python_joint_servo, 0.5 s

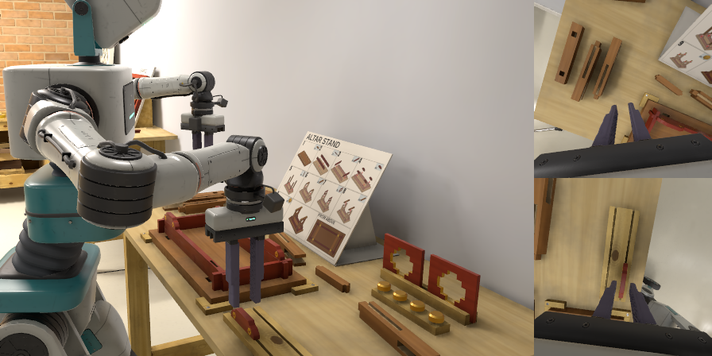R joints 69 68 -77 126 -100 89 -51, 358 -279 73, 0 0 -100, -95 -32 0, 30. L joints 103 95 -96 125 -87 97 -100, 310 420 157, 0 0 -100, 76 -64 0, 25. Torso joints 339. Base. Camera 260 -1156 494, 15 96 -22, 99 -15 1
right.servo_j([1.211, 1.181, -1.350, 2.194, -1.748, 1.559, -0.894])
right.gripper.move(0.030)
left.servo_j([1.799, 1.662, -1.668, 2.181, -1.511, 1.689, -1.748])
left.gripper.move(0.025)
torso.move(0.339)
base.move(0.000, 0.000, 0.000)

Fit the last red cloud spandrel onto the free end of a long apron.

right.servo_j([1.125, 1.169, -1.396, 2.159, -1.844, 1.466, -0.904])
base.move(0.000, 0.000, 0.001)
